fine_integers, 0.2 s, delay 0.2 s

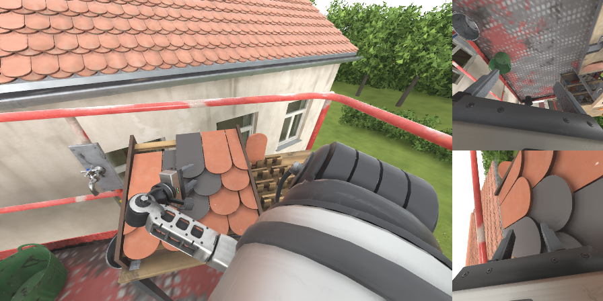R 419 -302 191, 20 -93 -32, -29 26 -92, 52. L 365 425 402, 29 25 -93, -36 92 14, 110. Base. Head -53 37. Camera 92 -69 592, 48 -64 -61, -80 -60 0
41921,-30209,19064,5502,-24827,18259,5243,36530,42508,40169,-4754,27528,2811,11000,0,0,0,-9286,6509

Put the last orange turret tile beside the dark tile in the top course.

39625,-34271,20189,8465,-26522,17285,5243,36523,42497,40167,-4752,27528,2805,11000,7,-3,1,-9258,6509
